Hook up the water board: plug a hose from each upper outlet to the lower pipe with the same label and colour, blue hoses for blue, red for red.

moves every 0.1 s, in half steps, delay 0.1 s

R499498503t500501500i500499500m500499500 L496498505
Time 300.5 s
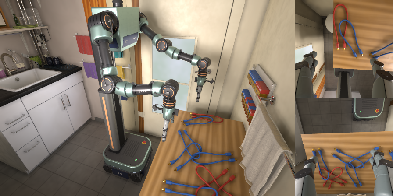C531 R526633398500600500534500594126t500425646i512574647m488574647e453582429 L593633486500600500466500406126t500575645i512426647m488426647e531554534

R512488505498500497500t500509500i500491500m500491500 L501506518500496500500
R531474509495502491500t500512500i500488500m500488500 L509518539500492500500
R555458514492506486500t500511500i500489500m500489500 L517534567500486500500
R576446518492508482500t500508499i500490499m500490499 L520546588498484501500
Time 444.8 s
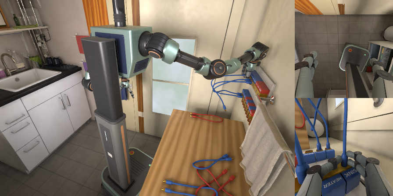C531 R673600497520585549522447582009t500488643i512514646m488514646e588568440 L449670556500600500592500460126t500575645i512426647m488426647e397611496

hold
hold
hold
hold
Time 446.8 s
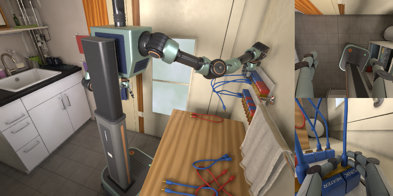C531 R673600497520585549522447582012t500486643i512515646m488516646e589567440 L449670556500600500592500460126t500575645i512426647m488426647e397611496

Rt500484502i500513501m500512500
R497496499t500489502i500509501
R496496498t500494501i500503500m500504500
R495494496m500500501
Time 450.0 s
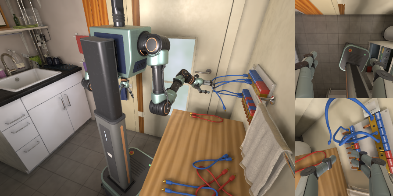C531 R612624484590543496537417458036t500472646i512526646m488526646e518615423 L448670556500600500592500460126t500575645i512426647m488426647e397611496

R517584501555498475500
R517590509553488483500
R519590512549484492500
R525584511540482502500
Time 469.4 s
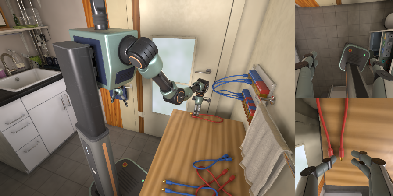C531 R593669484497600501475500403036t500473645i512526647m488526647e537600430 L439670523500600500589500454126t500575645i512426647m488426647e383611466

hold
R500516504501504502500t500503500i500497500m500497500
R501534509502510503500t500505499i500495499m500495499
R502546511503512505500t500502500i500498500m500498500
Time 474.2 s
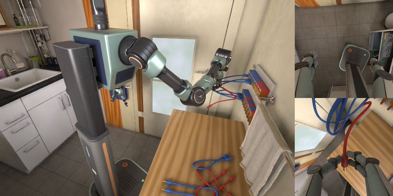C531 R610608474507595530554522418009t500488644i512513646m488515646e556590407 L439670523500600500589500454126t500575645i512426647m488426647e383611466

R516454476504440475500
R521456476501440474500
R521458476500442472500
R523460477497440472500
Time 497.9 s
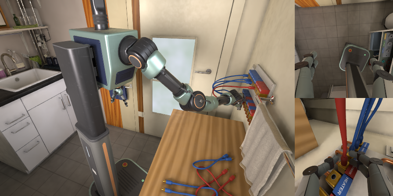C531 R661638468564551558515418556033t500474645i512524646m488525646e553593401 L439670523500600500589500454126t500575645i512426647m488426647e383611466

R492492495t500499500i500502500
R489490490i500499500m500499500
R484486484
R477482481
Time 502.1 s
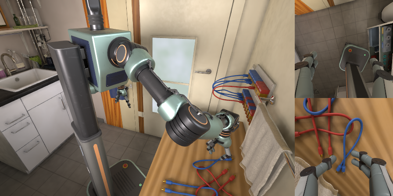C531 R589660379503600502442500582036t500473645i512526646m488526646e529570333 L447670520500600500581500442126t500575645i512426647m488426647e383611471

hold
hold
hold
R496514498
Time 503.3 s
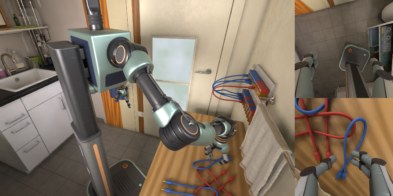C531 R588668377503600502443500582036t500473645i512526646m488526646e525579336 L446670519500600500581500442126t500575645i512426647m488426647e383611471

R498526504500502500500
R497536507500504500500t500504500i500496500m500496500
R496534505t500504500i500496500m500496500
R495536503t500503499
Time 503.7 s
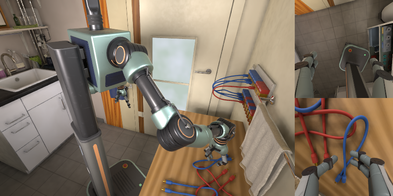C531 R588673378503600502444500583029t500477645i512522646m488523646e523584339 L446670519500600500581500442126t500575645i512426647m488426647e383611471

R497534502t500513496i500490497m500490497
R499528503t500503500i500498500m500498500
R500520500t500509497i500492498m500493498
R498510501t500494503i500504502m500503502
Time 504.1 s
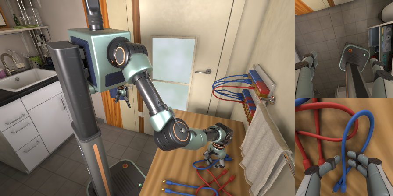C531 R587680379502600502444500583013t500485643i512516645m488516645e521590344 L446670519500600500581500442126t500575645i512426647m488426647e383611471

Rt500495502
Ri500506502
Rt500495502i500506502m500503501
Rt500502501i500499501m500497500
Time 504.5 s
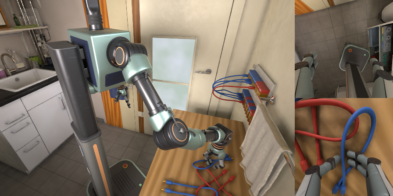C531 R587681379503600502444500583017t500482645i512516646m488517646e521591345 L446670519500600500581500442126t500575645i512426647m488426647e383611471

Rt500503501i500498501m500496500
R497504499502502499500t500504501i500497501
R497504499t500505500i500496500m500496500
Ri500495500m500496500
Rt500507498i500496499m500496499
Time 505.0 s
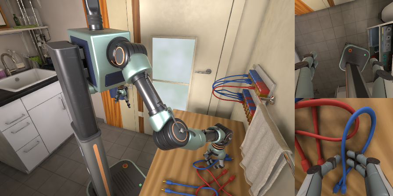C531 R588681379503600502445500583012t500485646i512515647m488513646e521591345 L446670520500600500581500442126t500575645i512426647m488426647e383611471

Rt500519491i500487495m500487495
Rt500528484i500479490m500480490
Rt500520489i500485493m500484493
Rt500512494i500491497m500490496
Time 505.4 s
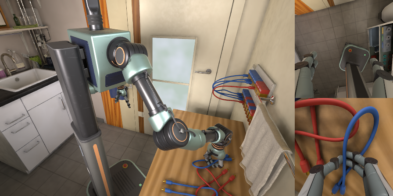C531 R587681379503600502445500584000t500493643i512508644m488508645e520591345 L446670520500600500581500442126t500575645i512426647m488426647e383611471

Rt500506498i500496499m500494498
hold
Rm500494498
Rt500506497i500496499m500494498
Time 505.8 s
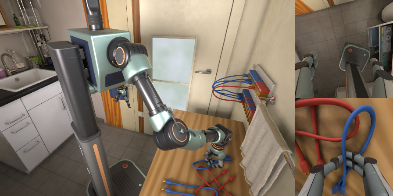C531 R588681379503600502445500584000t500493643i512508644m488509645e520591345 L446670519500600500581500442126t500575645i512426647m488426647e383611471

Rt500505498m500495498
Ri500497499
Rt500504499i500497500m500496499
Ri500498500
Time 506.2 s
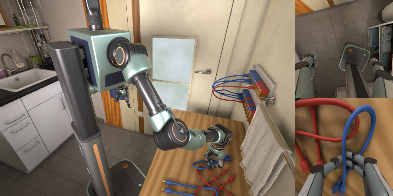C531 R588681379503600502445500584000t500493643i512508645m488509645e520591345 L446670519500600500581500442126t500575645i512426647m488426647e383611471

hold
hold
R497484499t500503499i500499500m500497499
R499466498t500502499
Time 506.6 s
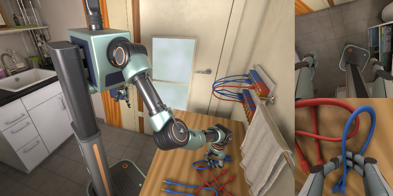C531 R587681379503600502445500584000t500492644i512508645m488509646e520591345 L446670519500600500581500442126t500575645i512426647m488426647e383611471

R500444500t500502500i500499500
R498432501500502500500t500501500m500498500
R497428499500510500500i500499500
R497432499500522500500t500501500i500499500
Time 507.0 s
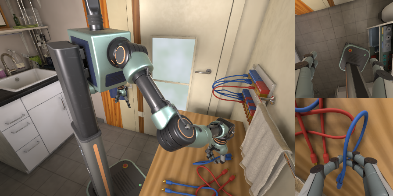C531 R588670379503600502446500584001t500492645i512510646m488510646e523583339 L446670519500600500581500442126t500575645i512426647m488426647e383611471

R499448498500532500500m500499500
R501464497500538500500t500501500i500499500
R501478495501538502500
R502484492501540502500
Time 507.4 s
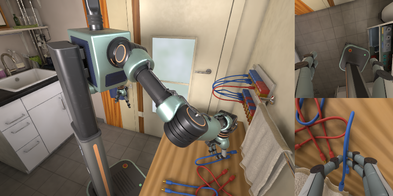C531 R588661378504600501467500594002t500491645i512510646m488510647e528571333 L446670519500600500581500442126t500575645i512426647m488426647e383611471

R503490489500540500500t500501500
R502496487500540500500t500501500
R503504486500538500500t500501500
R503516486500534500500
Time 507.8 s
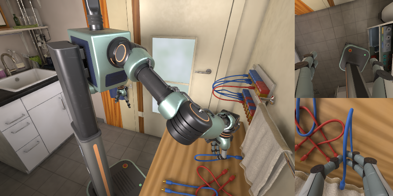C531 R589659376503600500495500600002t500491645i512510646m488510647e529567332 L446670519500600500581500442126t500575645i512426647m488426647e383611471

R504536491500522500500
R501554495
R500562500
R498556501499500498500
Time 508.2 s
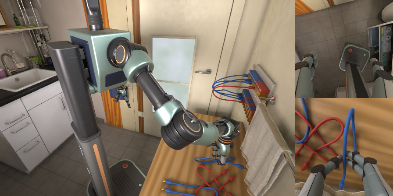C531 R590670374503600500508500600001t500492645i512509646m488510647e525580337 L446670519500600500581500442126t500575645i512426647m488426647e383611471

R497548502
R496536500
R498518501
hold
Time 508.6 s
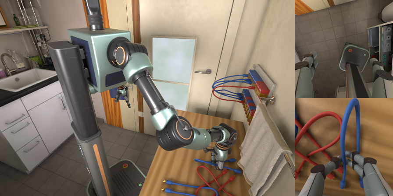C531 R590678374503600500508500600001t500492645i512509646m488510647e522588342 L446670519500600500581500442126t500575645i512426647m488426647e383611471

hold
hold
hold
hold
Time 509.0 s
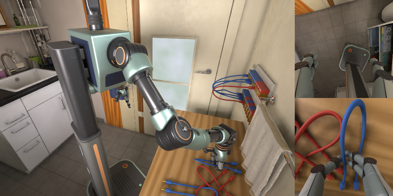C531 R590678374503600500508500600000t500492645i512509646m488509647e522588342 L446670519500600500581500442126t500575645i512426647m488426647e383611471

hold
hold
hold
hold
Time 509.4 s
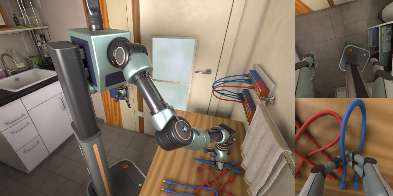C531 R590678374503600500508500600000t500492645i512509646m488509647e522588342 L446670519500600500581500442126t500575645i512426647m488426647e383611471

hold
hold
hold
hold
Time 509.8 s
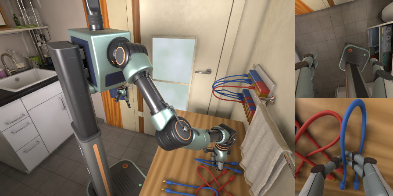C531 R590678374503600500508500600000t500492645i512509646m488509647e522588342 L446670519500600500581500442126t500575645i512426647m488426647e383611471

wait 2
R489494504
R481490511
R470488520
R464490526
R461494528
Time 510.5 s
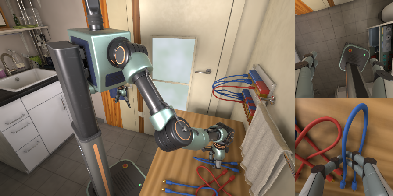C531 R587677376503600500508500600000t500492645i512509646m488509647e521587340 L446670519500600500581500442126t500575645i512426647m488426647e383611471

R464500529
R470504525
R478506518
R487504510
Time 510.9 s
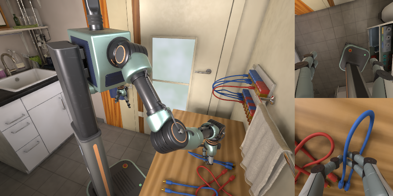C531 R580677382504600500508500600000t500492645i512509646m488509647e518588340 L446670519500600500581500442126t500575645i512426647m488426647e383611471

hold
hold
hold
hold
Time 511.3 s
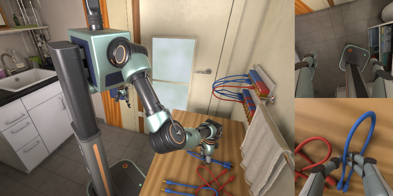C531 R579678383503600500508500600000t500492645i512509646m488509647e517589340 L446670519500600500581500442126t500575645i512426647m488426647e383611471

Rt500499500
Rt500495500i500504500m500504500
Rt500487501i500511501m500511501
Rt500483500i500516500m500516500
Rt500486500m500514500
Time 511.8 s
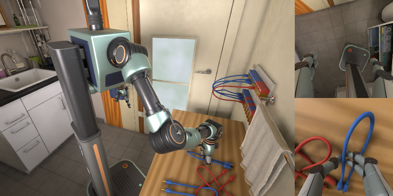C531 R579678383503600500508500600009t500487646i512513646m488512647e517589340 L446670519500600500581500442126t500575645i512426647m488426647e383611471

Ri500508500
Rm500504500
hold
hold
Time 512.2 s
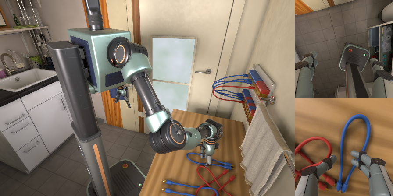C531 R579678383503600500508500600036t500473646i512525647m488526647e517589340 L446670519500600500581500442126t500575645i512426647m488426647e383611471

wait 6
R498496501
R497492499
R499484498
R499474498
R498466501
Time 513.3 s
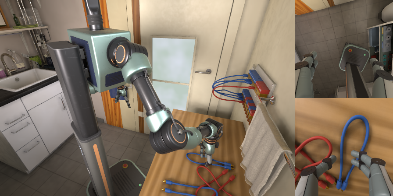C531 R579676383503600500508500600036t500473646i512525647m488526647e517588339 L446670519500600500581500442126t500575645i512426647m488426647e383611471

R499462503
R516466507500510500500
R534472515502522499500
R554486524502530499500
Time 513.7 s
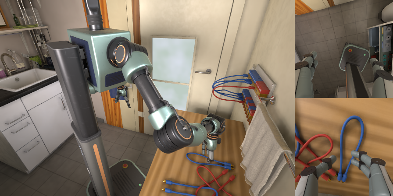C531 R581669384504600500513500599036t500473646i512525647m488526647e521583336 L446670519500600500581500442126t500575645i512426647m488426647e383611471

R560498527500530500500
R553500527498526501500
R538498521498520501500
R518496510
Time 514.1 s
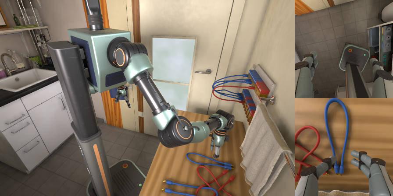C531 R592668389503600499532500595036t500473646i512525647m488526647e525591347 L447670520500600500581500442126t500575645i512426647m488426647e383611471

R505498504499504498500
R497498499
hold
R497500499t500501500i500499500m500499500
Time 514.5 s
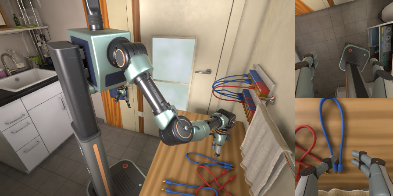C531 R594669389503600498535500594036t500473646i512525647m488526647e526593351 L446670519500600500581500442126t500575645i512426647m488426647e383611471

R493514500t500506499i500496499m500496499
R488530500t500503500i500498500m500497500
R487540501t500507498i500494499m500494499
R489540502t500499500i500500501m500499500
